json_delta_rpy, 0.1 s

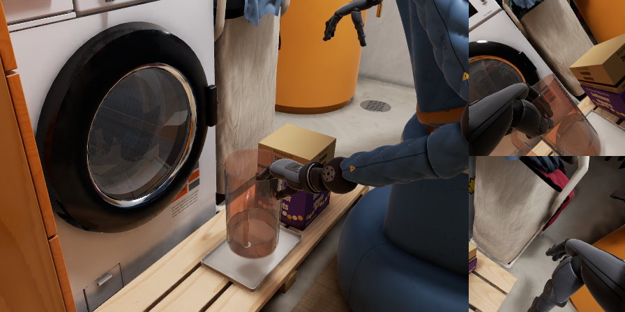R 494 -302 515, 0 0 -100, 100 0 0, 96, tips 17 -13 122, 29 106 123, 6 107 125, -18 107 121. L 380 257 293, 38 -8 -92, -90 18 -39, 0, tips 17 -41 123, 25 -58 123, 6 -55 124, -14 -62 121. Camera -51 1021 891, 51 -70 -50, -81 -59 1

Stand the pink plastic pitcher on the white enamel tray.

{"left": {"position": {"x": -0.4, "y": -2.1, "z": -6.0}, "rotation": {"roll": 0.0, "pitch": -0.1, "yaw": -0.2}, "index": {"index_x": -0.1, "index_y": -1.4, "index_z": 0.7}}}
